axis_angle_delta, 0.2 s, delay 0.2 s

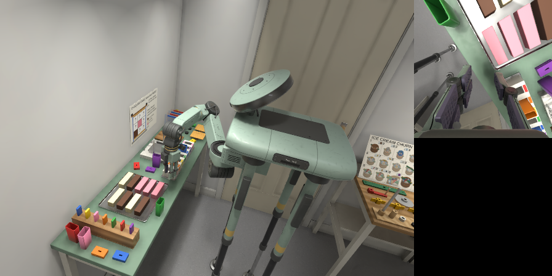R 467 47 147, 0 -1 -100, 87 -48 1, 38. Base. Camera 144 909 947, 16 -83 -53, -95 -27 14

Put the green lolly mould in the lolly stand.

position: -1.2 9.4 -0.5; rotation: 0.03 0.03 1.00 16.9
base: 0.0 0.0 0.0
